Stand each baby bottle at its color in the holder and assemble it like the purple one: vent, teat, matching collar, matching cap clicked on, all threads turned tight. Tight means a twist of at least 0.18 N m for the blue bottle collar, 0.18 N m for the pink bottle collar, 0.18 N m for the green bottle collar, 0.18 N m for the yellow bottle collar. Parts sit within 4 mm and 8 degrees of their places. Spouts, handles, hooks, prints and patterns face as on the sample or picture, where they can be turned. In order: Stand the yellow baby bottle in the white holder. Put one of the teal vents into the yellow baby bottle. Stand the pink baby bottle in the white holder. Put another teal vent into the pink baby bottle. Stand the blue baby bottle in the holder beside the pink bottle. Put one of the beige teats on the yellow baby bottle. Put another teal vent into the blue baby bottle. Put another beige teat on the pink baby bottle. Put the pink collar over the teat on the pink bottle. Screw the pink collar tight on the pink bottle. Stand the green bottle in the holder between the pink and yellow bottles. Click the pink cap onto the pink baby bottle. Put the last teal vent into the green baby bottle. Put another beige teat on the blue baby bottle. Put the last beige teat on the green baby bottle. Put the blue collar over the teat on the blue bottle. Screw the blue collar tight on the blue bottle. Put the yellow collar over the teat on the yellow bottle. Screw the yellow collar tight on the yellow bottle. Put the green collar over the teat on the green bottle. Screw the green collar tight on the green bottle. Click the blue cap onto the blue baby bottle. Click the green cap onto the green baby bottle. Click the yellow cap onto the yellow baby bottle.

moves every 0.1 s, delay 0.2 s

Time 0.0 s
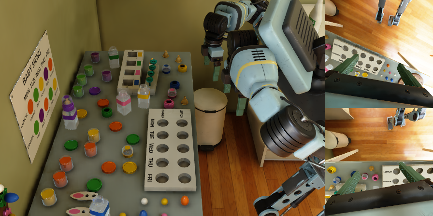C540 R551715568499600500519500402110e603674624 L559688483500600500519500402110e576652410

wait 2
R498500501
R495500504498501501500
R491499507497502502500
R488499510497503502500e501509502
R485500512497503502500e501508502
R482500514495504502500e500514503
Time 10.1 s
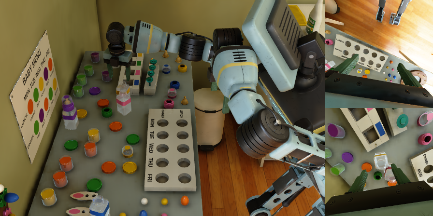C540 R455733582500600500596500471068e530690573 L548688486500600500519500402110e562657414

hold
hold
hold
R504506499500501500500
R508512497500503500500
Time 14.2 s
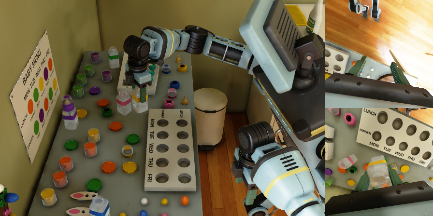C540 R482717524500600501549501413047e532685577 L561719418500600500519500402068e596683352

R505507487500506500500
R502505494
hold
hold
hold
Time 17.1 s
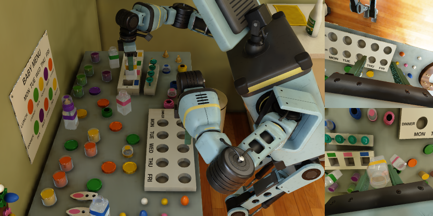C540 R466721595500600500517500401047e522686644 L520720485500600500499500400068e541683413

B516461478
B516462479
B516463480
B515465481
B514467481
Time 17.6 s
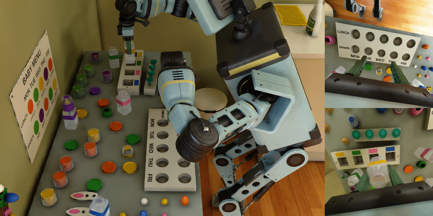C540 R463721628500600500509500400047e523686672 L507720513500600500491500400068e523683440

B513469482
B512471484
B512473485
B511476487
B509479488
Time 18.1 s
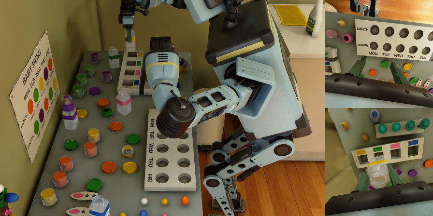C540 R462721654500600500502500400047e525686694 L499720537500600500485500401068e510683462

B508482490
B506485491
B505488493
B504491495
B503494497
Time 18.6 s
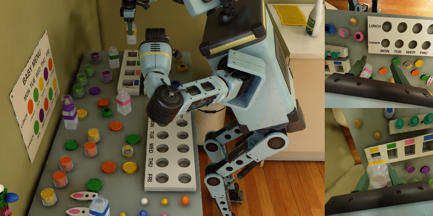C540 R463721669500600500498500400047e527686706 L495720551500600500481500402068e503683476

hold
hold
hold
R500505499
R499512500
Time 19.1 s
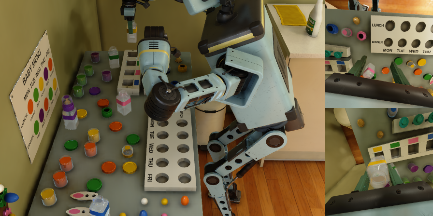C540 R463720671500600500498500400047e527686708 L495720552500600500480500402068e502683478

R499522500
R499527499
R500527498
R500523499
R500517499
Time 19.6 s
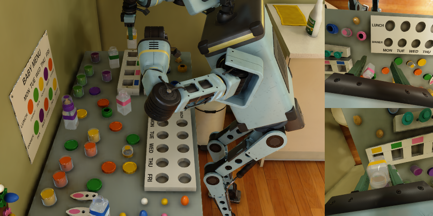C540 R462732670500600500498500400047e527692709 L495720553500600500480500402068e502683478

R500511500
hold
R500501500
hold
hold
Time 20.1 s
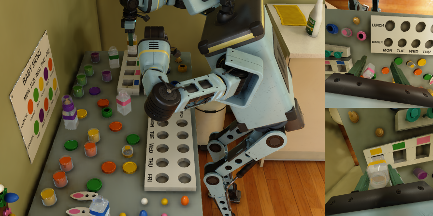C540 R462737670500600500498500400047e527694710 L495720553500600500480500402068e502683478

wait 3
R499505501
R498511501
R498518501
R499521500500499500500e501507501
R500519500e501505501
R501514500
R500510500
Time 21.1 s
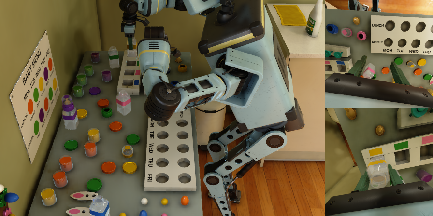C540 R461745670500600500498500400047e527698710 L495720553500600500480500402068e502683478

R500508500
R500504500
hold
hold
R500500500
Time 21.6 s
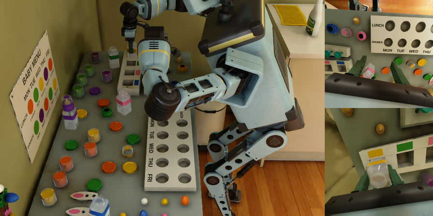C540 R462749670500600500498500400047e528699710 L495720553500600500480500402068e502683478

hold
hold
hold
R500500500500500500521
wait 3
R500498500 L498500501500497500500
R500492500 L492502503500491500500
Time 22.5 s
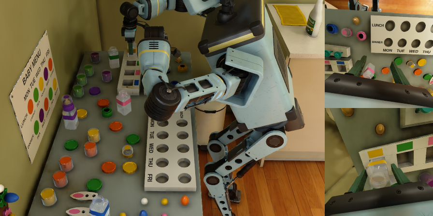C540 R462749670500600500498500400068e528699710 L495720553500600500480500402068e502683478

R500482500500499500500 L486503506500486500500
R500469500500497500500 L483505508500483500500
R502462498500494500477 L481506508500483500500
R506464494500488500500 L479506508500483500500
R511474487500484499500 L479506508500483500500
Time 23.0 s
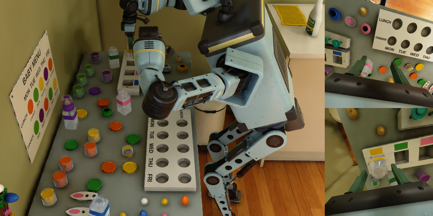C540 R462737670500600500503500400063e527694710 L487721556500600500506500400068e499684481

R519488479500484499500e503493502 L480507508500483500500
R526501471500484500500e503498503 L480507508500483500500
R531507466500484500500e501504502 L480506508500483501500
R533511463500483499500e499506500 L480507508500484501500e493498510
R533512463499483499500e497506497 L479507508500484500500
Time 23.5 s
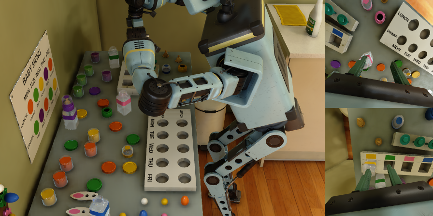C540 R473731658500600501533501406045e528692710 L476725560500600500537500407068e495685486

R530512466499484500500e497505497 L479506508500483500500
R525514473500484500500 L480508508500483500500
R519512480500485499500 L481509508500483501500
R512510487500490499500 L482510507500483501500
R507508493 L484511506500486500500
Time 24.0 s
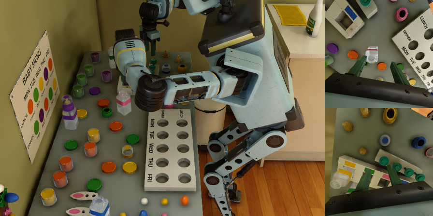C540 R488738642500600501560501420045e526695708 L465729564500600500564500423068e492685493

R503504497499499500500 L488510505500491500500
R500500500499499500500 L493507503500496500500
L497503501
hold
hold
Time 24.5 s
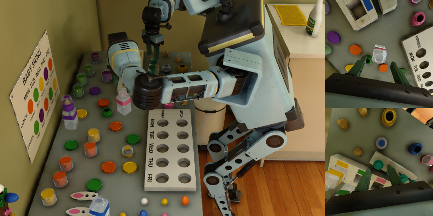C540 R490740640500600500563500423045e525696708 L459733566500600500575500434068e490687496

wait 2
R501505500
R501509501
R501514502
R501516501
R501514500
R500509500
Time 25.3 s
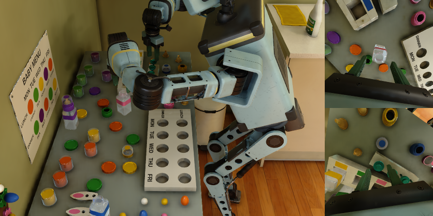C540 R490744641500600500563500422045e526699708 L459733566500600500575500434068e490687496

hold
R500501500
R500500500500500500475
hold
hold
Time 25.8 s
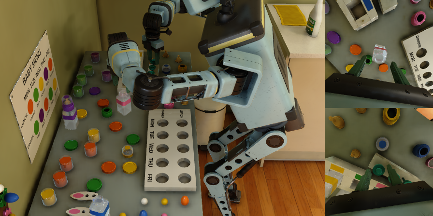C540 R490748641500600500563500422045e526700708 L459733566500600500575500434068e490687496

hold
hold
hold
R500492500
R500481500
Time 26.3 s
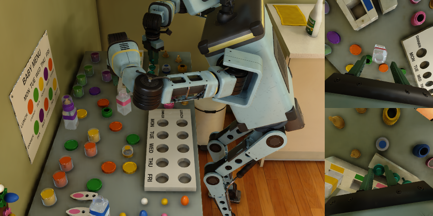C540 R490748641500600500563500422030e526700708 L459733566500600500575500434068e490687496

R499467501
R496458504
R488459512501500500500e501478500
R480467521e503478501
R472475530e507476504
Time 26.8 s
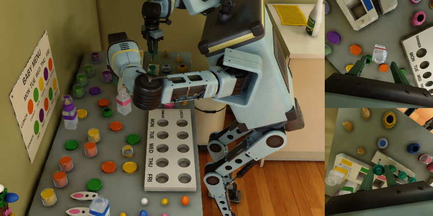C540 R488730643500600500563500423030e526692708 L459733566500600500575500434068e490687496

R467480537e507480504
R464482539
R465485538
R469487533
R475492528 L500500500
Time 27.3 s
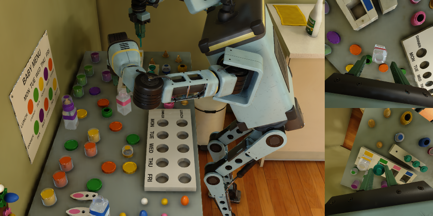C540 R471719661501600500563500423030e528684709 L459733566500600500575500434068e490686496

R482498519
R489502512
R494503506
hold
hold
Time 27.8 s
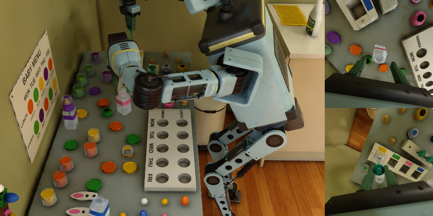C540 R462718671500600500563500423030e527683707 L459733566500600500575500434068e490686496

hold
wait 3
R500505499
R499512498 L500501500
R499519499 L500506499500499501500
R500523500 L501512498
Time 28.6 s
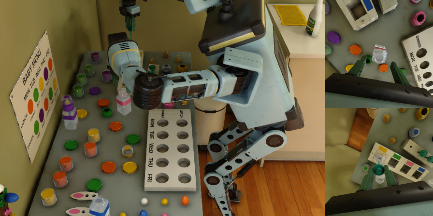C540 R462720670500600500563500422030e526685707 L459733566500600500575500434068e490686496

R501525500e503509505 L501520498500499500500
R500524499 L500525499
R500519500 L500526500
R500515500 L500523500
R500512500 L501519500
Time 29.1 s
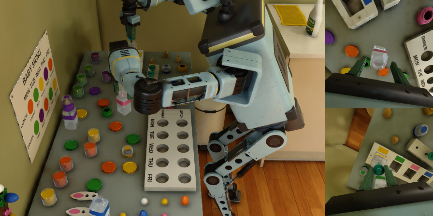C540 R462732670500600500563500423030e527690709 L459744566500600500576500435068e490692495

R500509500 L500512500
L500506500
hold
hold
L500500500500500500468
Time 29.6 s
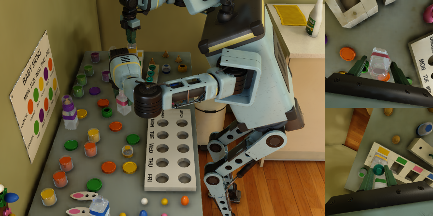C540 R462736670500600500563500422030e527692709 L460750566500600500576500435068e490695495

hold
hold
hold
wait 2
R500502500500500500515
hold
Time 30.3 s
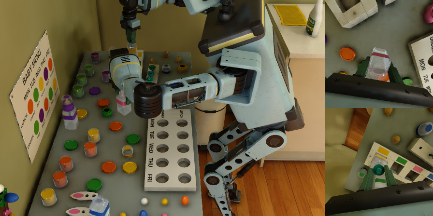C540 R462736670500600500563500422030e527692709 L460750566500600500576500435047e490695494

hold
hold
R501495500 L500496501
R501489500 L500489501
R502481502 L500478500
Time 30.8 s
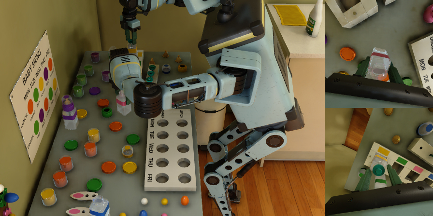C540 R462736670500600500563500422045e527692709 L460750566500600500576500435047e490694495

R505472504 L500466500
R514470509 L499462503500504500500e500479504
R525475516e519488518 L500465508500511500500e498480510
R532483523e527492524 L501475518500515500500
R535486525 L501487531500516500500
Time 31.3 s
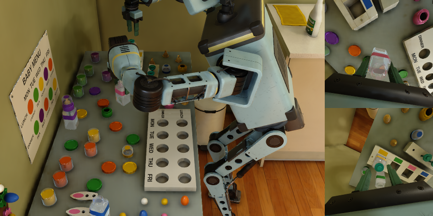C540 R468723674500600500563501423045e532686714 L459733567500600500571500429047e490686496

R533491523 L501496541500516500500
R528496519 L501502548500516500500
R521500514500500499500 L501503550500516500500
R514502510 L501504551500516500500
R507503505 L501504551501516500500
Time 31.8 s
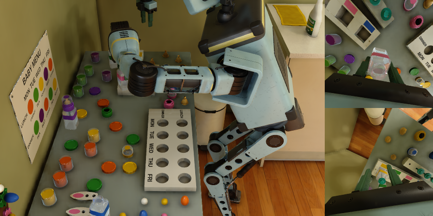C540 R484719685499600500563501422045e546686725 L460730589500600500547500411047e484685516

R502502502 L501504550501516500500
L501504549500516500500
R500500500 L502503549500516501500
L502505544501516501500
L501507535501516500500
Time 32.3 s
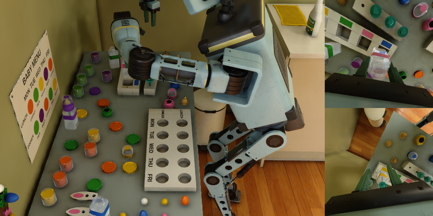C540 R486720687500600501563500422045e548687726 L461732617500600499518499402047e483686543

L500508524500513500500
L500508515500508500500
L500505508
L500502503
hold
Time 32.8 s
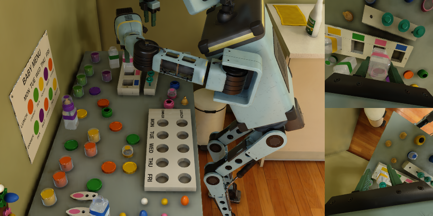C540 R486720687500600501563500422045e548687726 L461736629501600500498500400047e486688556

hold
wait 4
L500506500500501500500
L501512500
L501518500
L500521500
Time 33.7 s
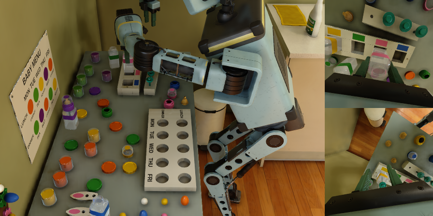C540 R486720687500600501563500422045e548687726 L461739629500600500498500400047e486690556

L500519500
L500515500
L500511500
L500508500
L500504500
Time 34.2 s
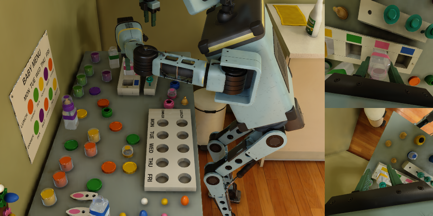C540 R486720687500600501563500422045e548687726 L461748629500600500498500400047e486694556

hold
hold
L499500500500500500500
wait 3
L500500500500500500521
hold
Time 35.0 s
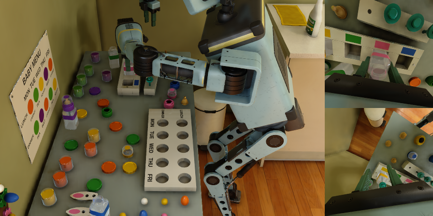C540 R486720687500600501563500422045e548687726 L461748629500600500498500400047e486695556

hold
hold
hold
L500495500
L500488500
